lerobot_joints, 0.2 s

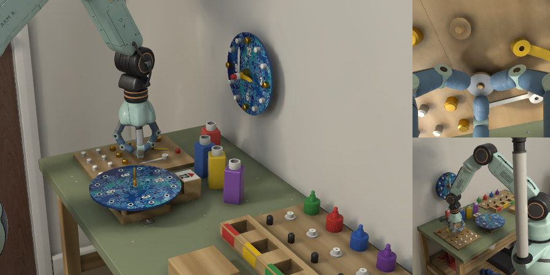R joints -19 40 103 -5 30 70, 455 166 21, 1 0 -100, 69 -73 1, 23, tips 0 -21 133, 17 10 133, -16 9 132. Torso joints 278. Base. Camera -145 -1325 779, 43 81 -41, 88 -47 1
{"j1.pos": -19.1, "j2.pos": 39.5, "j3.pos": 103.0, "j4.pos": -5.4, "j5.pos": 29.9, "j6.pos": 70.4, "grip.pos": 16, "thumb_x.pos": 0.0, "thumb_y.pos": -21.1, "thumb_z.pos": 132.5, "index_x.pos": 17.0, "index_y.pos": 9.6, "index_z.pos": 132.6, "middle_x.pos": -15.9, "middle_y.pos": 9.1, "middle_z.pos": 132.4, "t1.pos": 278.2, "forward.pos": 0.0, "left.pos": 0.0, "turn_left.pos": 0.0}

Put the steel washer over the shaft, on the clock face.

{"j1.pos": -19.2, "j2.pos": 38.9, "j3.pos": 103.2, "j4.pos": -5.3, "j5.pos": 30.4, "j6.pos": 70.3, "grip.pos": 6, "thumb_x.pos": 0.0, "thumb_y.pos": -16.3, "thumb_z.pos": 129.6, "index_x.pos": 8.9, "index_y.pos": 5.6, "index_z.pos": 128.6, "middle_x.pos": -9.9, "middle_y.pos": 6.1, "middle_z.pos": 128.4, "t1.pos": 278.1, "forward.pos": -0.1, "left.pos": -0.1, "turn_left.pos": 0.0}
